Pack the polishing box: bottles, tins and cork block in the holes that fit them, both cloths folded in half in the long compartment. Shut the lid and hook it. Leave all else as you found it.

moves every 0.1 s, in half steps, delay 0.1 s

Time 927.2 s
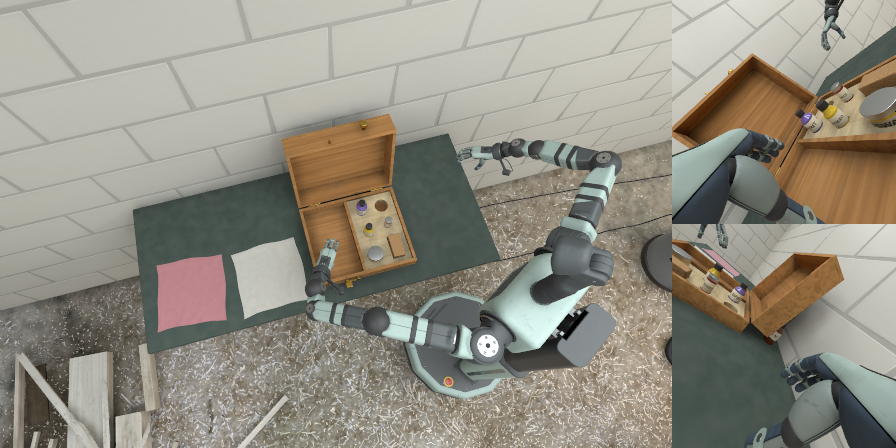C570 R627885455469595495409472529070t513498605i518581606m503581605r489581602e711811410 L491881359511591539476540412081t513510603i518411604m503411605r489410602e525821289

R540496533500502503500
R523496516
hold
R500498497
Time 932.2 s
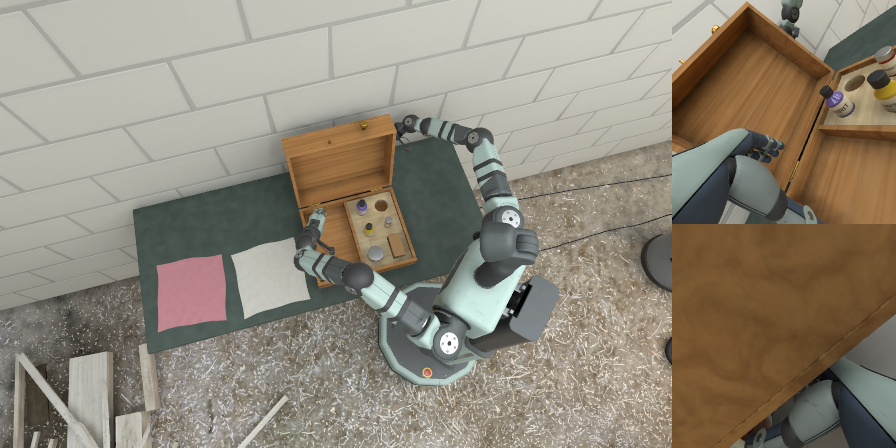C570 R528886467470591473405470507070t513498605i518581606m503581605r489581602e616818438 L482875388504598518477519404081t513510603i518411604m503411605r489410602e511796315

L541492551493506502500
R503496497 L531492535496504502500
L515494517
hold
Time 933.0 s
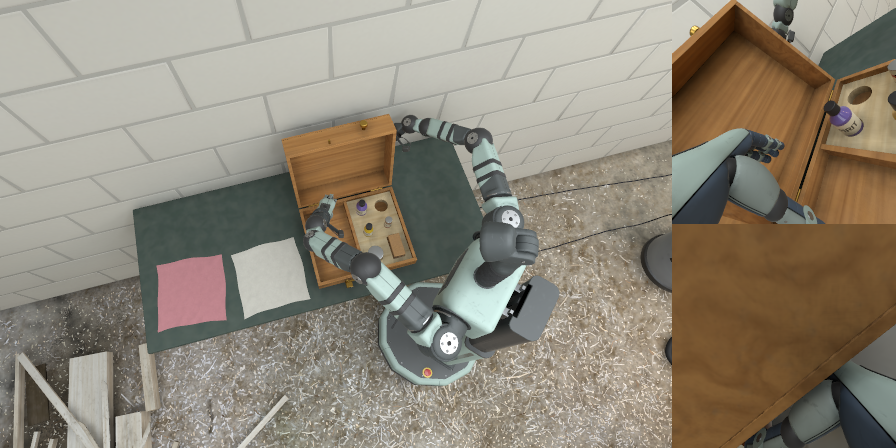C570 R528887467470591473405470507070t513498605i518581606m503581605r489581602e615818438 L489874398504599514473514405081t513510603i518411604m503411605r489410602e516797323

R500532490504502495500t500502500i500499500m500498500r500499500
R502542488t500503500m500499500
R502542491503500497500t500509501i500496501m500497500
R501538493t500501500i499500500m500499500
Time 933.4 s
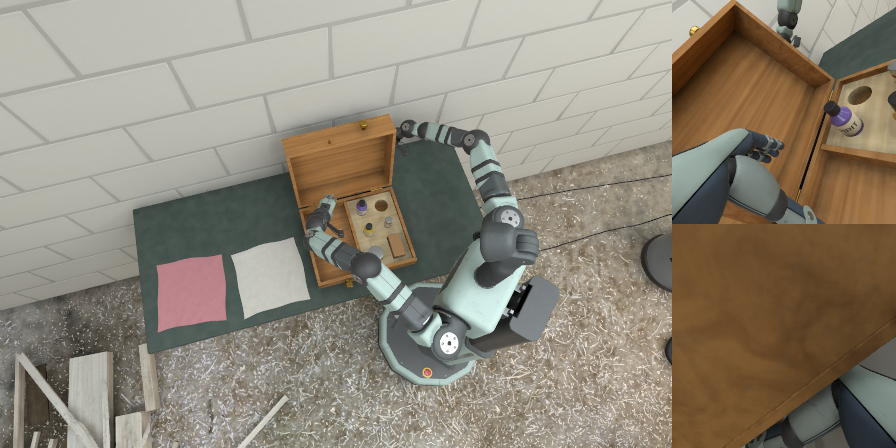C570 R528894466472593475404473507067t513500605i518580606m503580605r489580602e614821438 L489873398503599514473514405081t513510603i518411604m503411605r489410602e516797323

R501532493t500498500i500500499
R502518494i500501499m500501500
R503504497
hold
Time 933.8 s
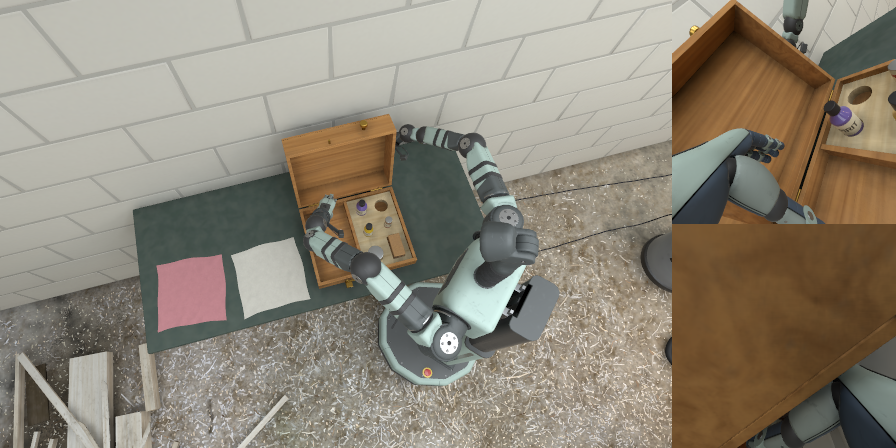C570 R528900465472593475404473507066t512500605i518579605m503579605r489580602e612825437 L489874398503599514473514405081t513510603i518411604m503411605r489410602e516797323

Ri500497500m500498500r500498500
Rt500504500i500494500m500495500r500495500
Rt500507500i500491500m500491500r500492500
Rt500510500i500490500m500490500r500490500
Rt500510500i500489500m500489500r500489500
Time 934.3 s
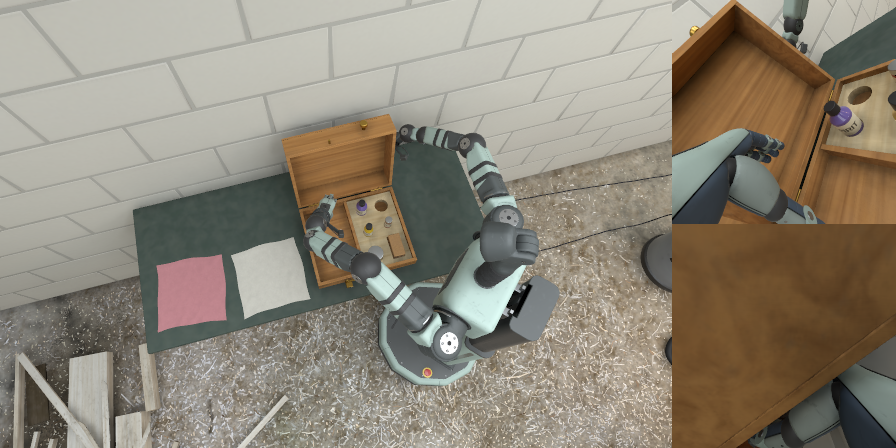C570 R528900465472593475404473507055t513505605i518572605m503572605r489573602e612825437 L489873398503599514473514405081t513510603i518411604m503411605r489410602e516797323

Rt500509500i500501500m500489500r500489500
Rt500502500i500498500m500500499r500496500
Rt500510499i500494500m500500499
Rt501517498i500489499m500497498
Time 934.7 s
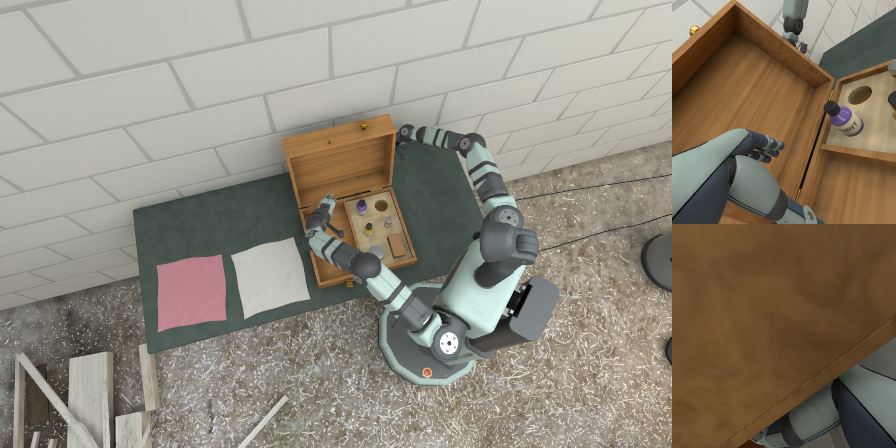C570 R528900465472593475404473507049t513507605i518570605m503569606r489563602e612825437 L489874398503599514473514405081t513510603i518411604m503411605r489410602e516797323

Rt501517498m500495499
R503494497t501518497i499486498m500492499r500499500
R509482502m500491499r500497500
R521470509t501518497
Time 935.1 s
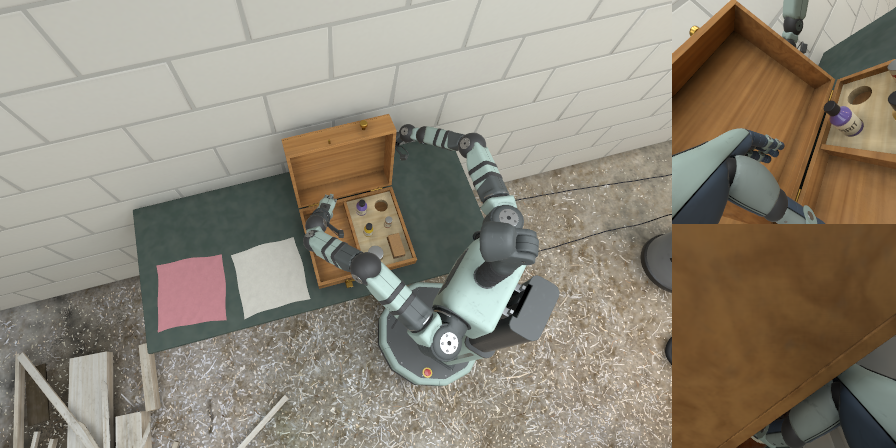C570 R528900465473593475404474507047t513509605i518568605m503569605r489564602e612825437 L489874398503599514473514405081t513510603i518411604m503411605r489410602e516797323

R543464514t501520497i500488499m501493499
R565468515
R579472517
R583474518
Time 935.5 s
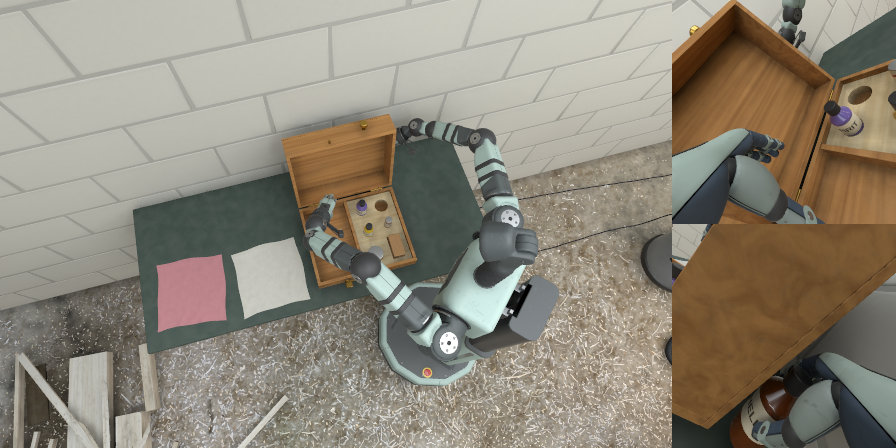C570 R539894469472593475404473507047t512508604i518568605m504568605r489561602e619820438 L489874398503599514473514405081t513510603i518411604m503411605r489410602e516797323

R584476517
R582476513
R579474492500504500500e576482492
R573472467500506500500e594480483
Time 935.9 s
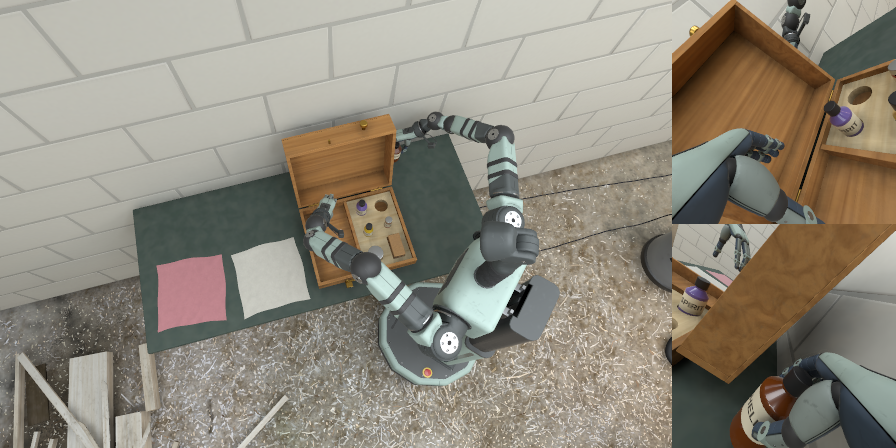C570 R556889473472593476404473508047t512508604i518567606m504568605r489561602e632816438 L489874398503599514473514405081t513510603i518411604m503411605r489410602e516797323

R555474439500508500500e599496477
R535474422500508500500e603532468 L502496494500500500500
R519478413500508500500e601586461
R516478410500506500500e582618453
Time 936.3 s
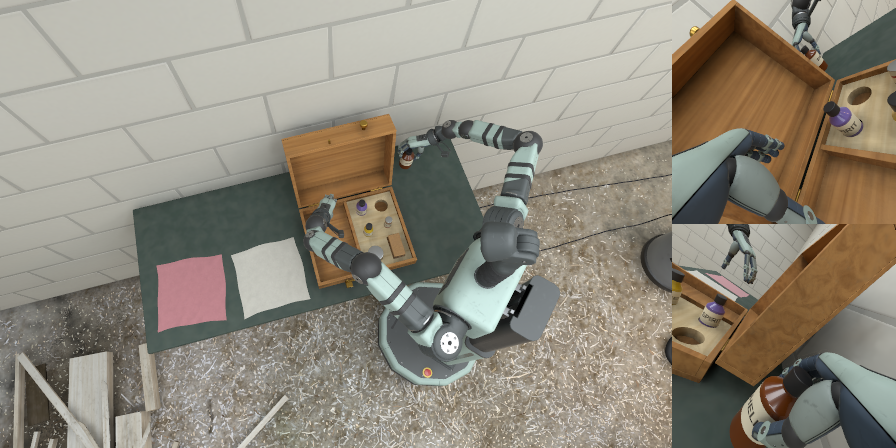C570 R567885460471593477405473514047t512508604i518567606m504568605r489561602e655816433 L489873398504599513473514405081t513510603i518411604m503411605r489410602e516798323

R522478410498508499500
R526480405498510499500
R518478399500510500500
R494478397500510500500
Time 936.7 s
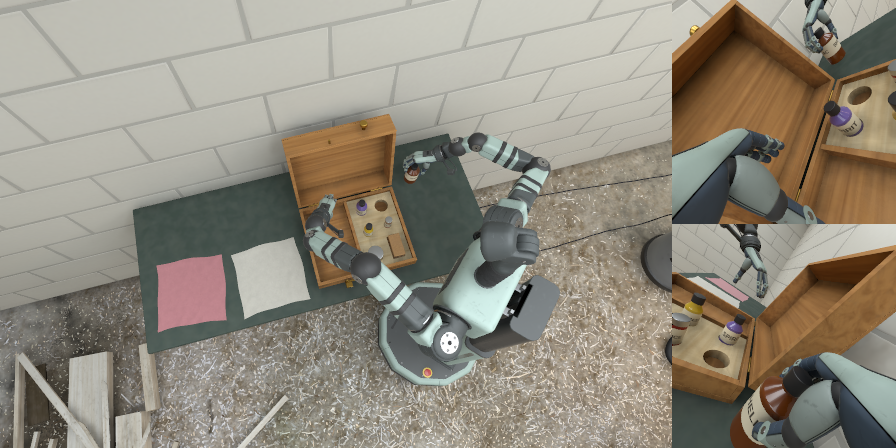C570 R570882441469593479406473520047t512508604i518567606m504568605r489561602e670840422 L489873398504599513473514405081t513510603i518411604m503411605r489410602e516798323

R467480404500512500500t503520497i499489498
R441486426497510500500e471474533
R425492449497506500500
R428496468499504502500
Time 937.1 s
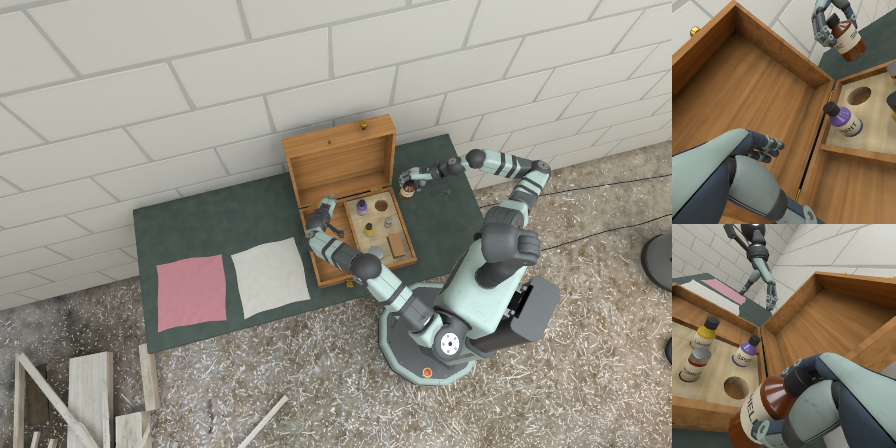C570 R562879424468593481407474527047t514508605i518568605m504568605r489561602e671842420 L489873398504599514473514405081t513510603i518411604m503411605r489410602e516798323

R447498480500504500500e423342563 L501500498
R460498488500504500500e415344544
R460498486500504500500e409388529
R459496484e418434518
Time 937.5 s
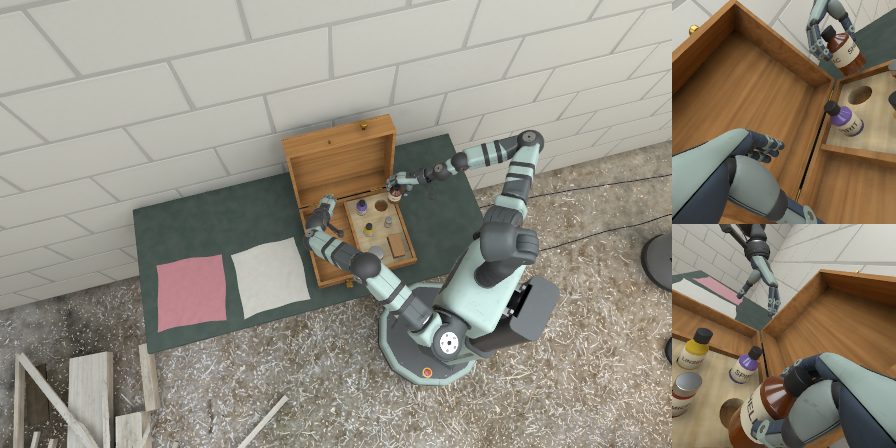C570 R550879421468593482408474530047t514508605i518568605m504568605r489561602e655814433 L489874398504599513473514405081t513510603i518411604m503411605r489410602e516798323

R454508486500502500500
R450522488500502500500
R465534489500502503500
R485538493500502503500t500520498
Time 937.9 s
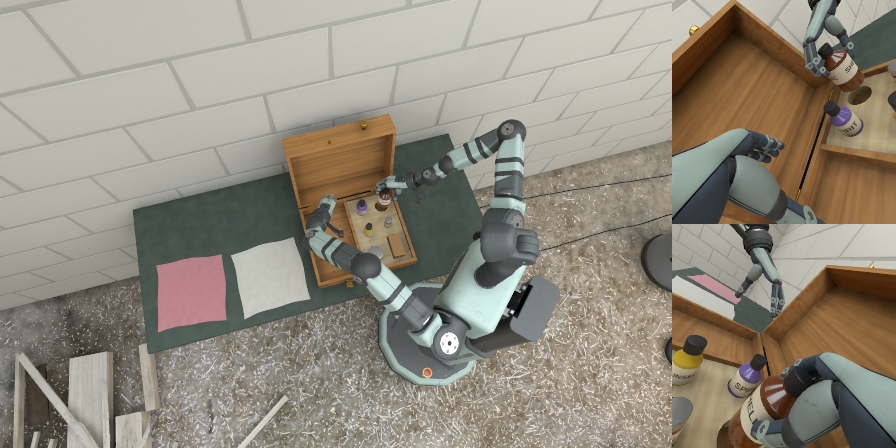C570 R540883418468593483409474532047t514508605i518568605m504568605r489561602e637804436 L489874398504599513473514405081t513510603i518411604m503411605r489410602e516798323

R500526497
hold
hold
R503496497
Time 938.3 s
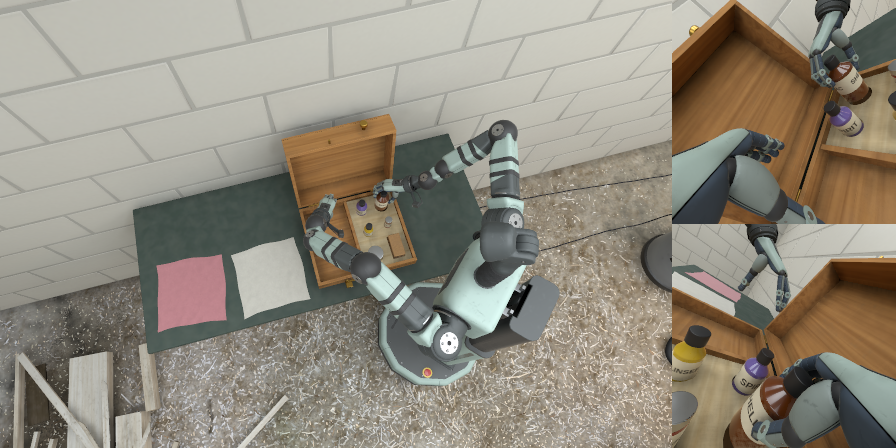C570 R539888418466593483409473532047t513508605i518568605m504568605r489561602e631806437 L489873398504599513473514405081t513510603i518411604m503411605r489410602e516798323

hold
R503504497503500497500
R504514498505500494500
R504522498
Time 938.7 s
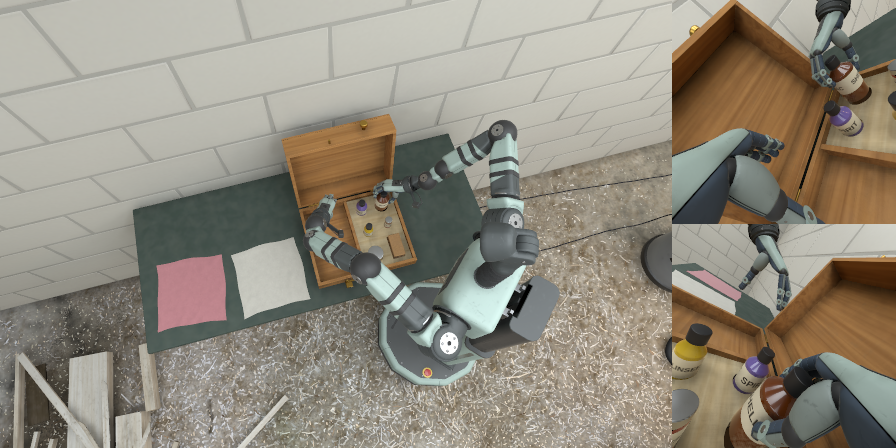C570 R539889418468593484409474532047t513508605i518568605m504568605r489561602e631806437 L489874398504599513473514405081t513510603i518411604m503411605r489410602e516798323

R503528500
R501530498
R501528498
R501516498
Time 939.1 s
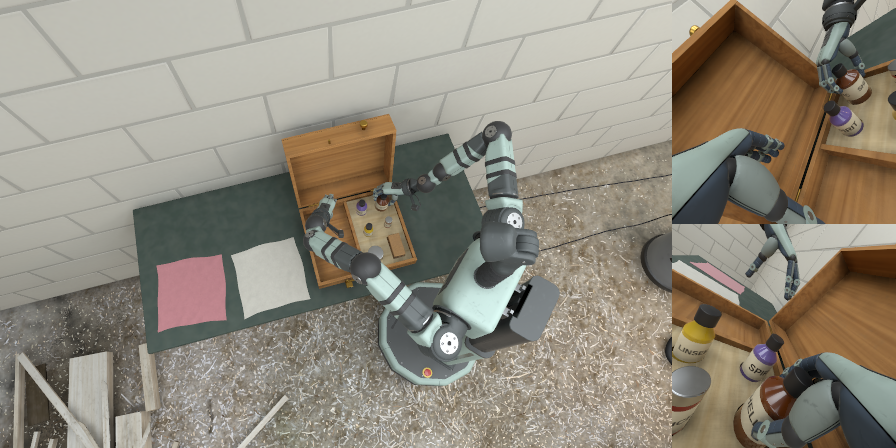C570 R540895418469594485408475532047t513508605i518568605m504568605r489561602e627809438 L489874398504599513473514405081t513510603i518411604m503411605r489410602e516798323

hold
R503500497
hold
Rt501517498i499490499m500495499 Lt500499500i500501500m500501500r500501500
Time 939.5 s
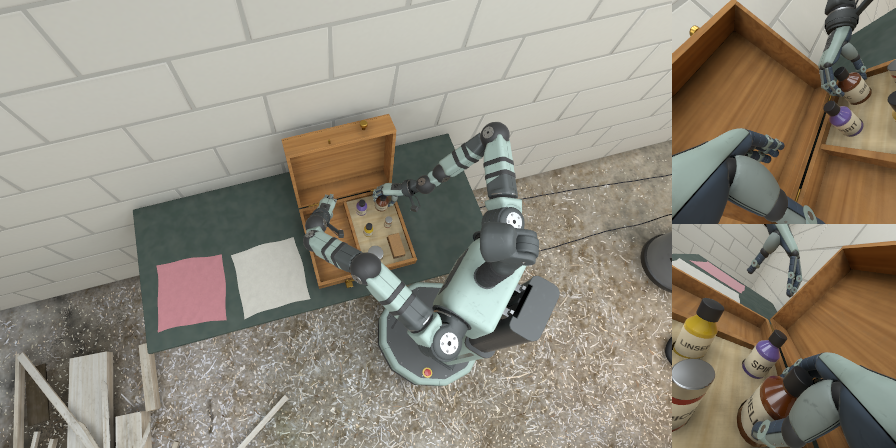C570 R540897418469594485409475532047t513508605i518568605m504568605r489561602e626810438 L489873398504599513473514405081t513510603i518411604m503411605r489410602e516798323

Rt500507500i500496500m500498500 Lt500496501i500504501m500504500r500505500
Rt500499500i501500500m501500500 Lt500493501i500507501m500508500r500508500
R501498496i500501500m500501500r500501500 Lt500491501i500509501m500510500r500510500
R501496496t500499500r500502500 Lt500489500i500510500m500511500r500510500
Rt500499500m500501500 Lt500497500i500501500m500501500r500505500
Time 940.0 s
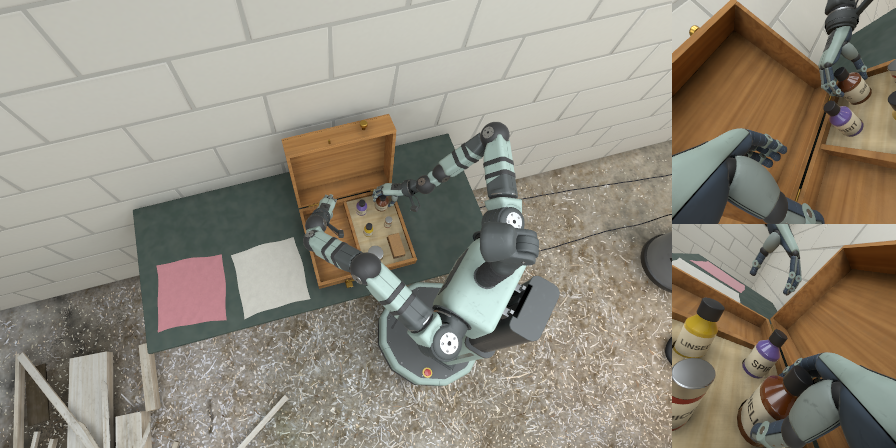C570 R540897418469594485408475532050t513507605i518570605m504570606r489562602e626810438 L489874398504599513473514405069t513502605i518420606m503420605r490420602e516798323

R501492498t500498500i500502500m500502500r500503500 Lt500489500i500505500m500502500r500505500
R501470498t500495500i500506500m500506500r500507500 Lt500498500i500502500m500502500r500502500
R501442496t500498500i500504500m500503500 L502498494t500498500i500504500m500505500r500502500
R490418484501498498500t500501500i500501500r500507500 L502498476499512502500t500494500i500502500m500502500r500501500
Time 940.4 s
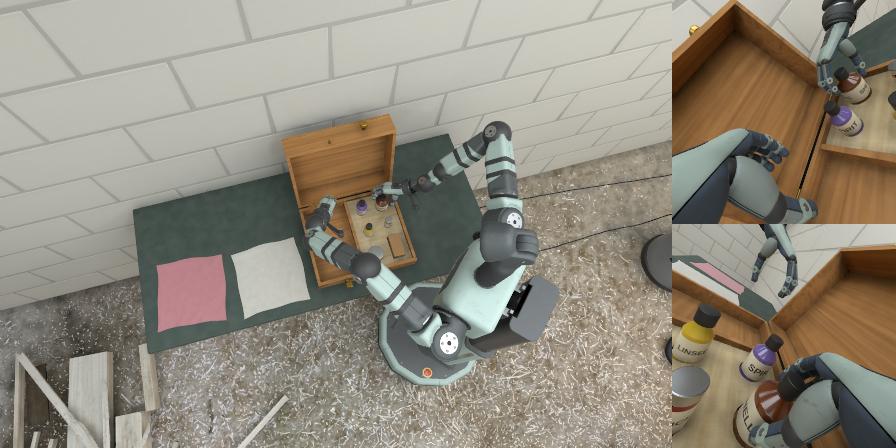C570 R540893418469594485408475532058t513503605i518574605m504574606r489567602e627809438 L489874398504599513473514405057t513494605i518425606m503424605r490425602e516798323

R477408468504494495500r500505500 L499500450499528502500t500501500i500499500
R454428449506488492500 L497502425497540503500t500499500i500501500m500501500
R433460430509482489500e397438471 L495506408496548505500t500503500
R419484422511480486500e374452462 L497504405496554505500
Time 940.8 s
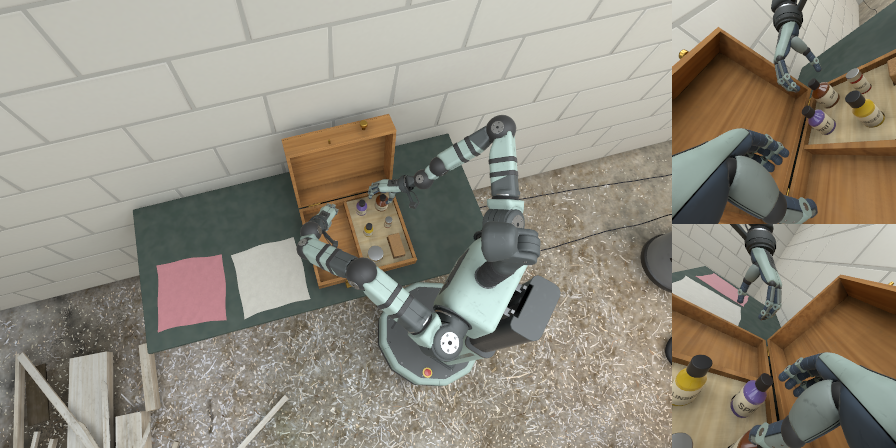C570 R533877411473595486406477525056t513505605i518574605m504574606r489573602e625795434 L489874387504599511453512413054t513493605i518426606m503426605r490426602e513799319

R414496425511480486500e371464452 L499504406495556503500
R410500437510478488500 L500504405495554503500e466526457
R404498447510478488500 L503502404493554505500e470512455
R398496461512480489500 L503502404496554505500e477502453
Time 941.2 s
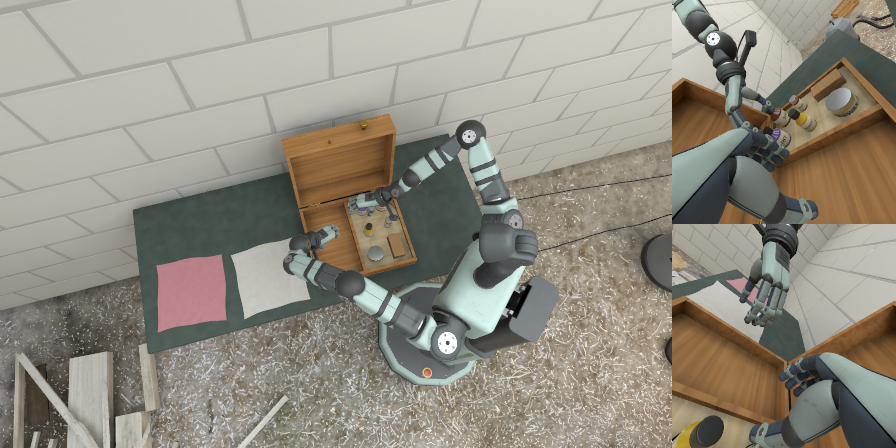C570 R514876397485598490401486509056t513505605i518574605m504574606r489573602e599787425 L487875367505600506422507438055t513494605i518427606m503426605r490426602e506803312

R394498475512480489500 L504502406496554505500e480498461
R396500485512480489500 L502502412495552503500e490496468
R404498489510482490500 L502502422495548503500e495494478
R423498494508486493500 L505502437496538502500e499492486
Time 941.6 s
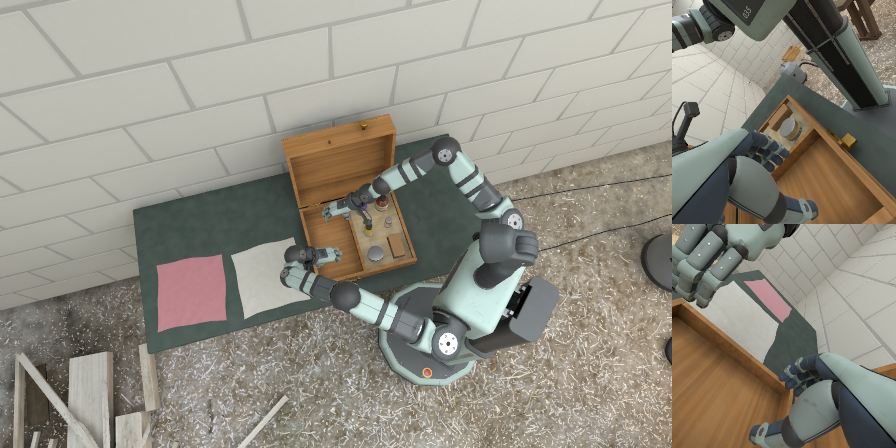C570 R492877392495600497400495494056t513505605i518574605m504574606r489573602e579789412 L487876348503600502404503472055t513494605i518427606m503426605r490426602e503801304

R444498499505490497500 L505500453497528503500e500496497
R472496500504494498500 L506498474497516503500
L506500489
R502498501 L507500498
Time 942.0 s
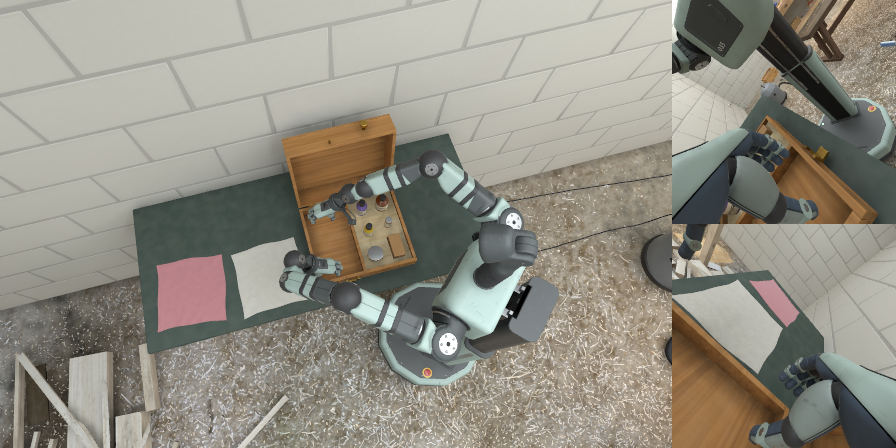C570 R481876391499600500401499487056t513505605i518574605m504574606r489573602e569793404 L486876340501600500401501489055t513494605i518427606m503426605r490426602e503798303

hold
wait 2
R504500501
R505500504 L506500499
hold
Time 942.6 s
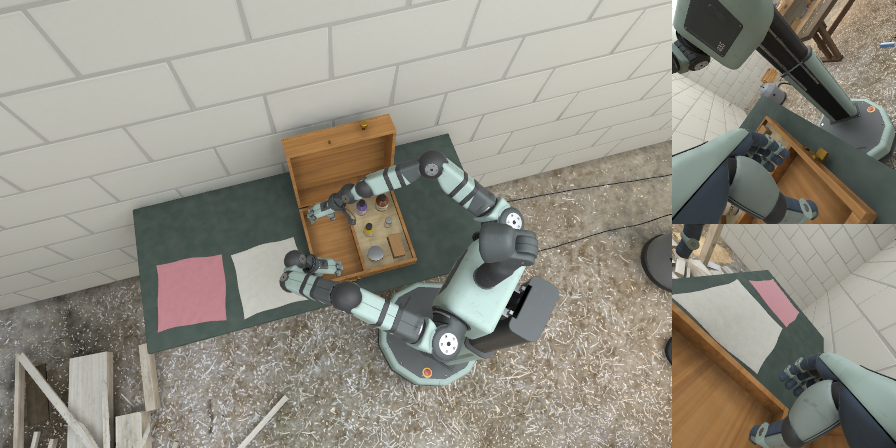C570 R481877391499600500401499487056t513505605i518574605m504574606r489573602e569794403 L487876340501600500401501489055t513494605i518427606m503426605r490426602e503798303

R504498501
hold
hold
B501501500
B504504500
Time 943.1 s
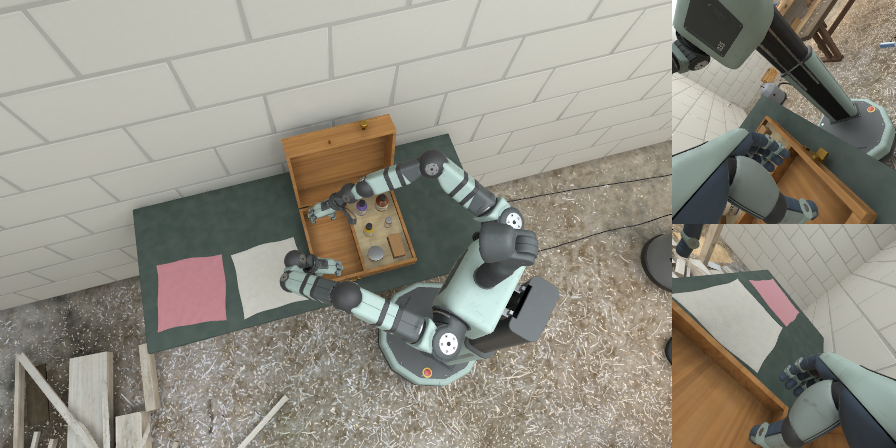C570 R482877391499600500401499487056t513505605i518574605m504574606r489573602e569794404 L487876340501600500401501489055t513494605i518427606m503426605r490426602e503798303

B510509501
B516515501
L497502497 B523521501
B528526502
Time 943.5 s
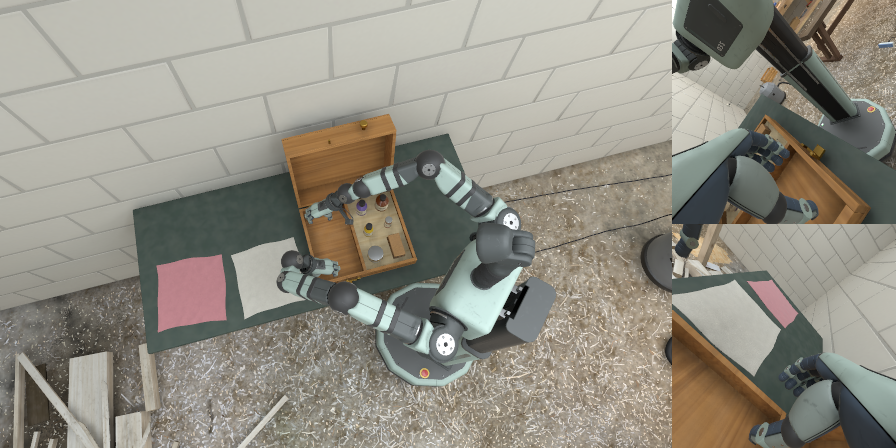C570 R477876391498600500401498487056t513505605i518574605m504574606r489573602e564794403 L483876339501600500401501489055t513494605i518427606m503426605r490426602e498798302

B533531502
B537535502
B541539502
B545542503
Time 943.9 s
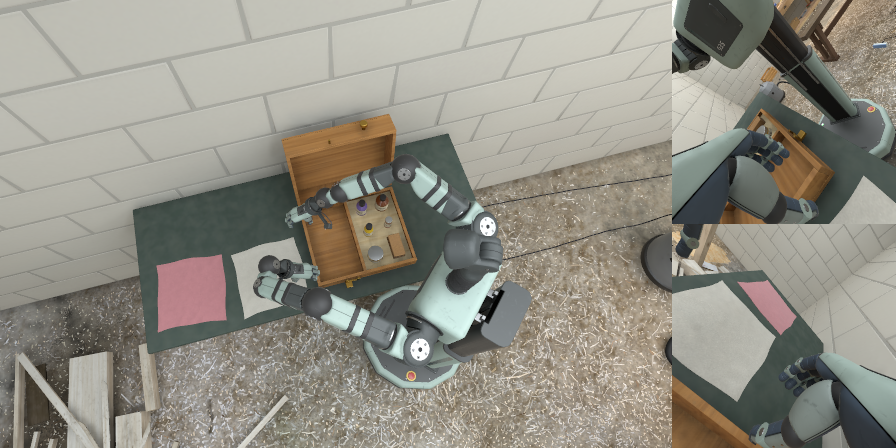C570 R458877387499600500401499486056t513505605i518574605m504574606r489573602e545794399 L464876335501600500401501488055t513494605i518427606m503426605r490426602e480798298

B548545503
B550547503
B551549503
B552549504
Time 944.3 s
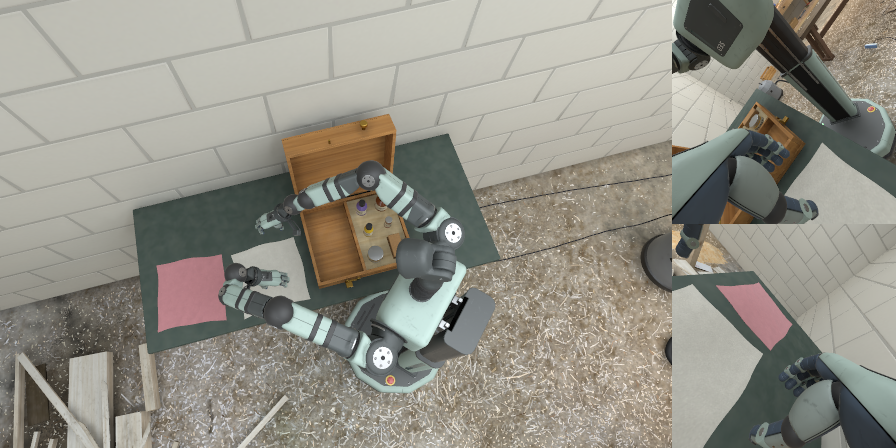C570 R430877380499600500401499486056t513505605i518574605m504574606r489573602e518794394 L436876329501600500401501487055t513494605i518427606m503426605r490426602e453798292

B553549504
B552549503
B551548503
B549546503
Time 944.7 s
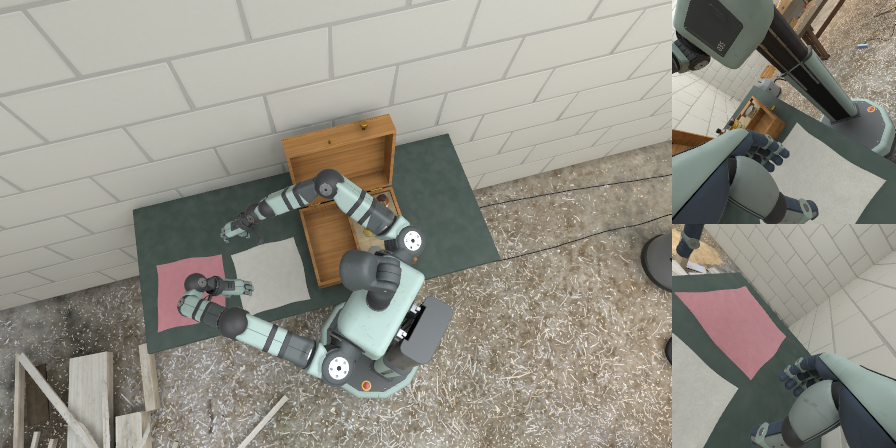C570 R399877373499600500401499484056t513505605i518574605m504574606r489573602e487794387 L406876321501600500401501486055t513494605i518427606m503426605r490426602e423798285

B546543503
B542540503
B538536502
B534532502
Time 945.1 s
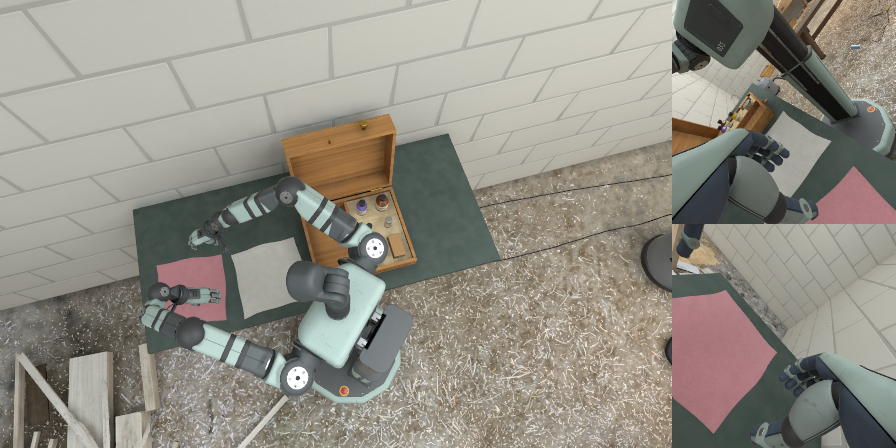C570 R372877366499600500401499484056t513505605i518574605m504574606r489573602e459793381 L379876314502600500401502485055t513494605i518427606m503426605r490426602e397798278

B530527502
B524522502
B518517501
B512512500
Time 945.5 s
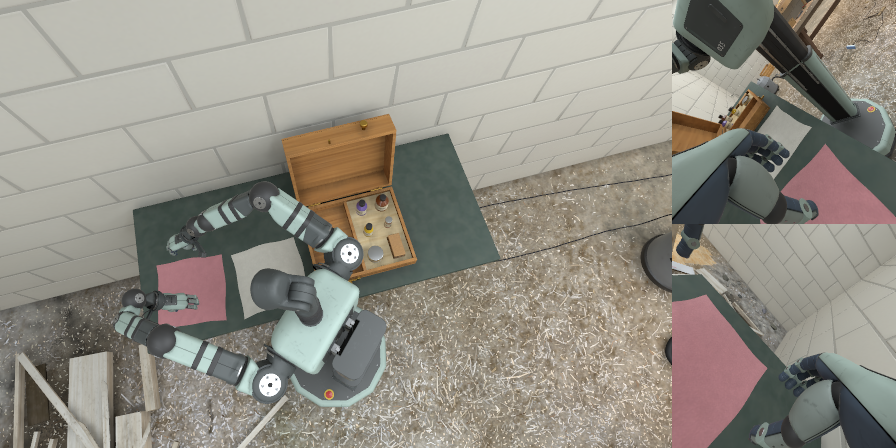C570 R354877361499600500401499483056t513505605i518574605m504574606r489573602e442793377 L361876310501600500401501485055t513494605i518427606m503426605r490426602e380798274

B507506500
hold
hold
hold
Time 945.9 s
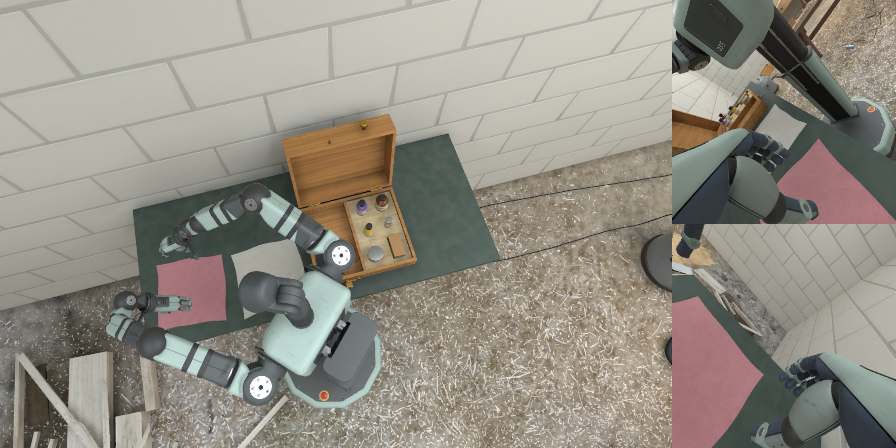C570 R349877360499600500401499483056t513505605i518574605m504574606r489573602e437793376 L357876309501600500401501485055t513494605i518427606m503426605r490426602e375798273

hold
hold
R500528497 L501528496
R499558494500502500500 L501558496e491538508
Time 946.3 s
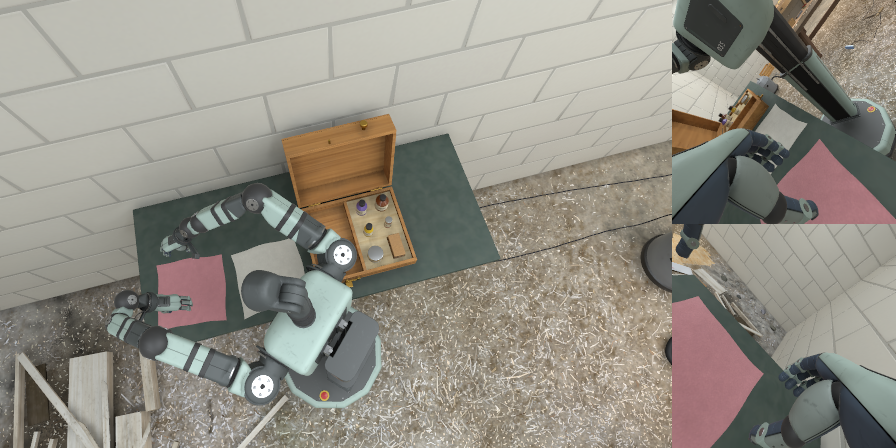C570 R350877361499600500401499483056t513505605i518574605m504574606r489573602e437794376 L357876309501600500401501485055t513494605i518427606m503426605r490426602e375798273

R499586494 L499586494e490554510
R498596493500502500500 L498598493500502500500e488574508
R498600490500502500500 L498600493
R499592492 L498592493
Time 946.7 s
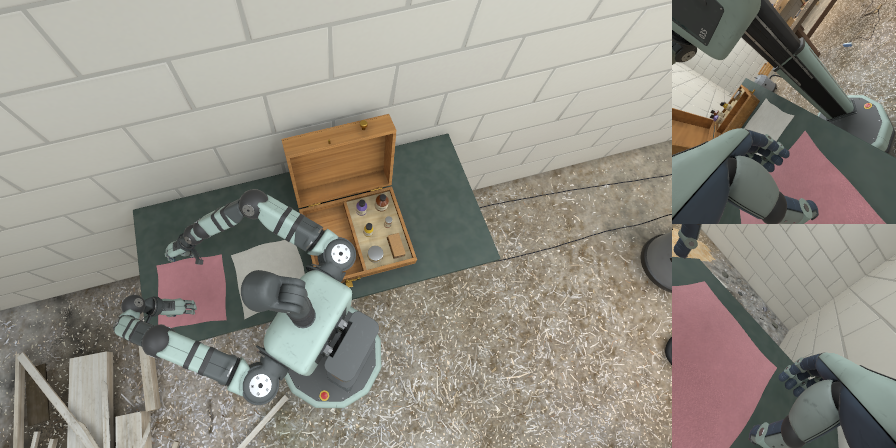C570 R349893359499600500401499484056t513505605i518574605m504574606r489573602e432804375 L356893308502600500401502485055t513494605i518427606m503426605r490426602e373808275

R502576494 L502576494
R504556498 L505558497
R503538500 L506538499
R504524501 L504524498
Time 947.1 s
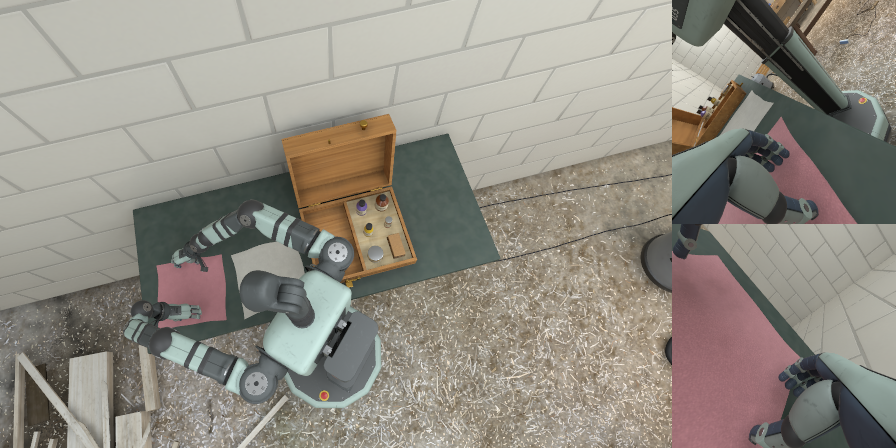C570 R348910358499600500401499485056t513505605i518574605m504574606r489573602e429817373 L356910307502600500401502485055t513494605i518427606m503426605r490426602e372823275

R504512501 L503510500
R503506500t500499500i500499500r500499500 L506510499
Rt500504500i499496500m500497499r500496500 L504510498t499501500
Rt500499500i499500500m500499500r500501500 Li500499500
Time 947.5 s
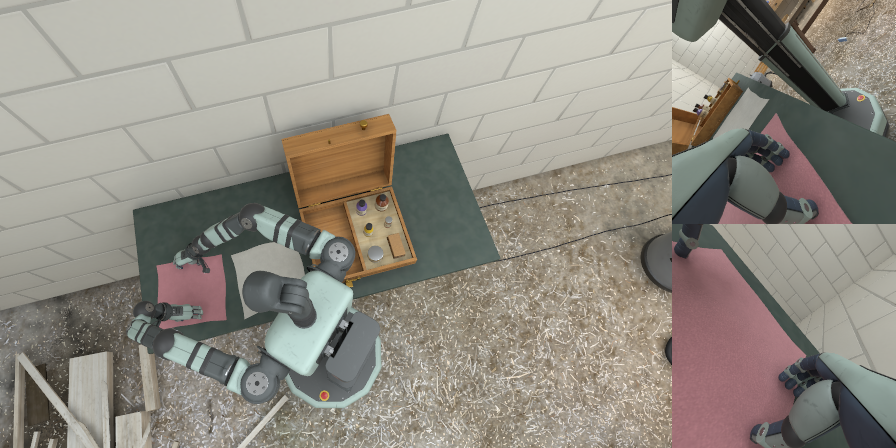C570 R349912358498600500401498485055t512506605i518573605m504574606r489573602e429820372 L356912307501600500401501485054t513494605i518428606m503427605r490426602e372826275

Ri500501500
R502506501t500500499
L504508498
Rt500502500i500496500m500496500r500496500 Lt499498500i500503500m500504500r500503500
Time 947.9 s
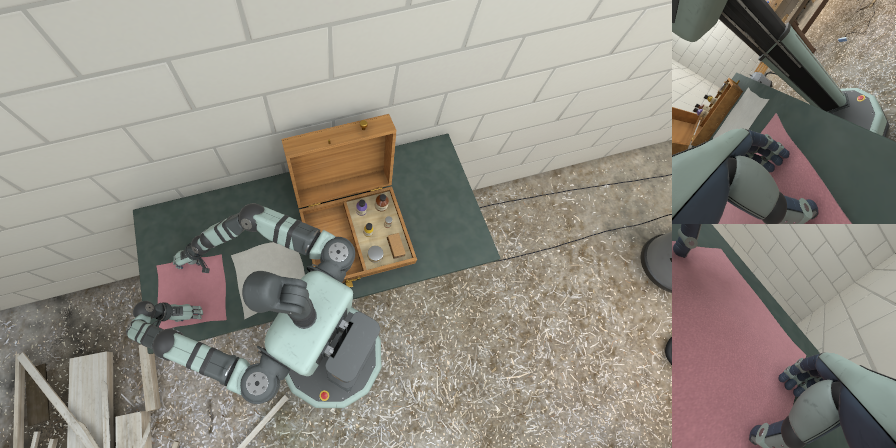C570 R348912358499600500401499485055t513505604i518573605m504573606r489574602e428820372 L356912307501600500401501485055t513494605i517427605m503426605r490426602e372826275

Rt500506501i500495500m500495500r500495500 Lt499496500i500504500m500505500r500505500
Rt500507501i500495500r500495500 Lr500505500
Rt500506500i500495500m500495500r500495500 Li500505500m500505500r500505500
Rt500504500i500495500m500495500r500495500 Lr500505500
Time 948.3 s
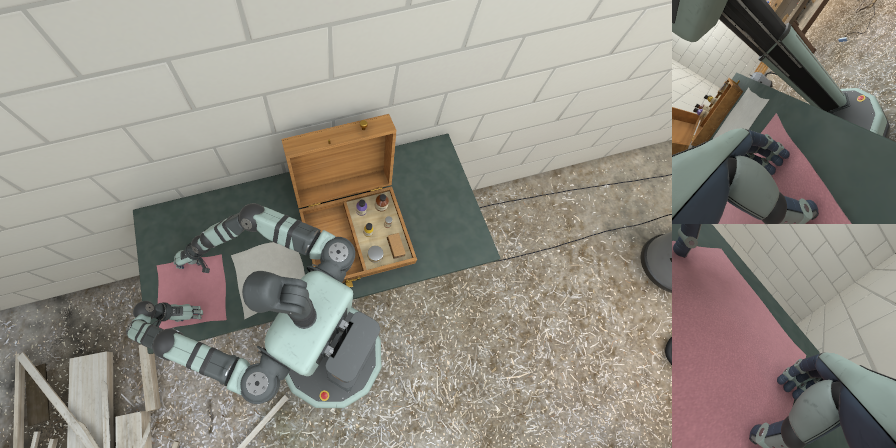C570 R349912358499600500401499485050t513506605i518568605m504568606r489569602e429820372 L356912307501600500401501485054t513494605i517428605m503427605r490431602e372826275

Rt500505500i500495500m500494500r500495500 Lm500505500r500505500
Ri500495500m499494500r500495500 Lt499500500i500505500r500505500
Ri500495500m499494500r500495500 Lm500505500r500505500
Rt500501500i500495500m500494499r500495500 Lr500505500
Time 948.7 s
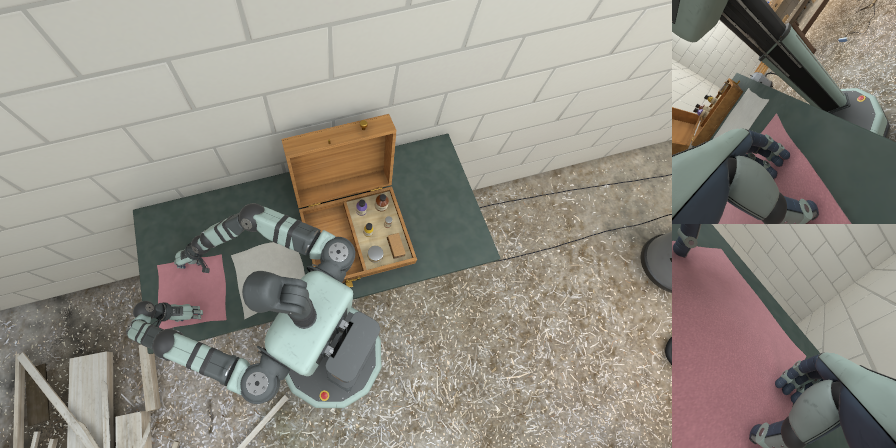C570 R348912358499600500401499485045t513505605i518561605m503564606r489562602e429820372 L356912307501600500401501485053t513495605i517429605m503428605r490437602e372826275

Ri500495500m500494499r500495500 Lt500499500i500505500m500505500r500505500
Ri500495500m500494499r500495500 Lm500505500r500505500
Ri500495500m500495500r500494500 Lm500501500r500505500
Ri500495500m500495500r500494500 Lr500505500
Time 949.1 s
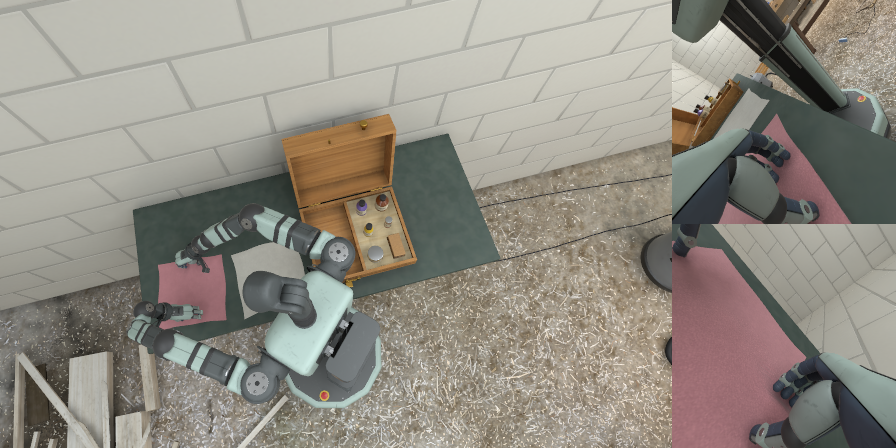C570 R348912358499600500401499485038t513505604i518555605m503557605r489556602e429820372 L356912307502600500401502486053t513496604i517430605m503429605r490444602e372826275

Ri500494500m500495500r500494500 Lr500505500
Ri500494500m500495500r500494500 Lt500496500i500501500r500495500
Ri500493499m500495500r500494500 Lt500488500i500506500m500503500r500487500
Rm500495500r500494500 Lt501480498i500511499m500506499
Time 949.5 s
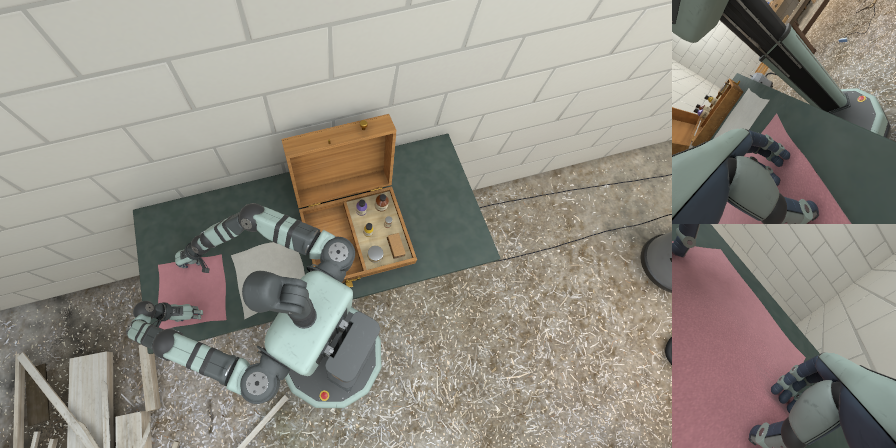C570 R348912358498600500401498485034t513505605i518552606m503551605r489548602e429820372 L356912307501600500401502486053t513495604i517429605m503428605r490445602e372826275

Ri500497499m500495500r500494500 Lt501477497i500513498m500507499
Rm500495500r500494500 Lt501478497i500513498m500507499r500500499
Rm500495500r501494499 Lt501480496i500513498m500507499r500505500
Rm500494500 Lt501482497i500510499m500507500r500506500
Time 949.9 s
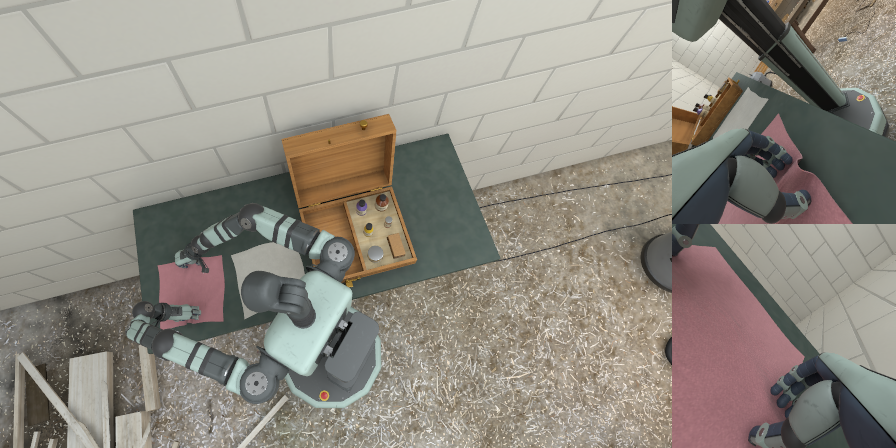C570 R348912358498600500401498485031t513504604i518551606m503545605r489541603e429820372 L355912307501600500401501485033t513483604i517440604m503436604r490436602e372826275

Rm500494500 Lt501483496i500507499m500506500r500506500
Rt500509500i500495499m500497499r500501500 Lt501486497i500507499m500506500r500505500
Rt500517498i499490497m501494497r500500501 Lt501491498i500507499m500505500r500506500
Rt501524496i499486496m501491496 Lt501494499i500506499m500505500r500505500
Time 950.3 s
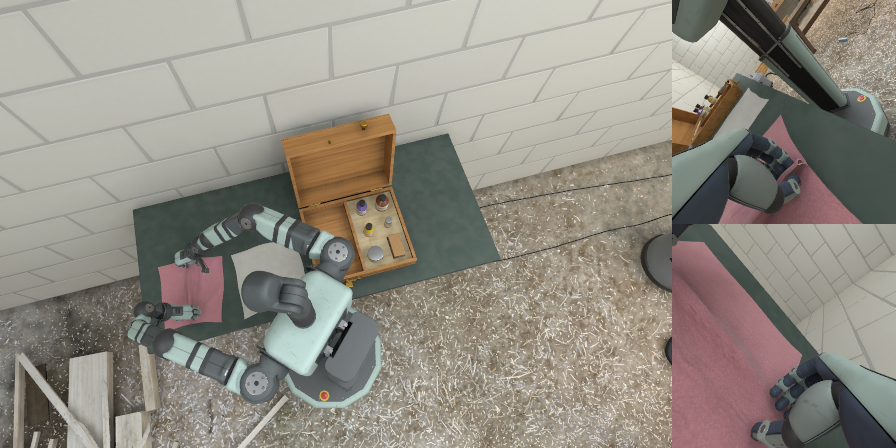C570 R348912358498600500401498485022t513510605i518546605m503543606r490539602e429820372 L356912307502600500401502486008t514466600i517449603m503444604r490444602e372826275

Rt501524495i499487496m501491496r500499500 L501504498t500495499i500506499m500505500r500505500
Rt501520496i499491497m501494498 Lt500494498i500506498m500505499r500504500
Rt501514496i499491496 Li499507498m500505499r500504500
Rt501515496i500490495 Lt501494498i499508498m500504500r500503500
